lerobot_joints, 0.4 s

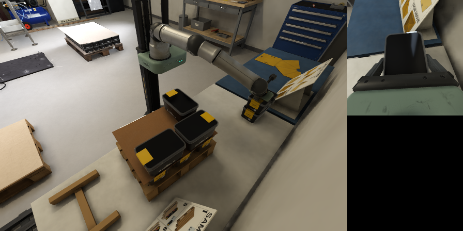R joints 12 80 42 44 6 59 -92, 759 193 893, 4 72 -69, 100 -6 0, 109. Torso joints 569. Base. Camera 924 -679 1484, -51 47 -73, 68 74 0
{"j1.pos": 11.7, "j2.pos": 79.8, "j3.pos": 42.0, "j4.pos": 44.0, "j5.pos": 6.1, "j6.pos": 59.4, "j7.pos": -92.4, "grip.pos": 99, "t1.pos": 568.9, "forward.pos": 0.0, "left.pos": 0.0, "turn_left.pos": 0.0}

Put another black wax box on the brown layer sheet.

{"j1.pos": 15.9, "j2.pos": 74.0, "j3.pos": 42.7, "j4.pos": 52.9, "j5.pos": 7.3, "j6.pos": 55.4, "j7.pos": -90.7, "grip.pos": 82, "t1.pos": 569.2, "forward.pos": 0.0, "left.pos": -0.2, "turn_left.pos": 0.0}
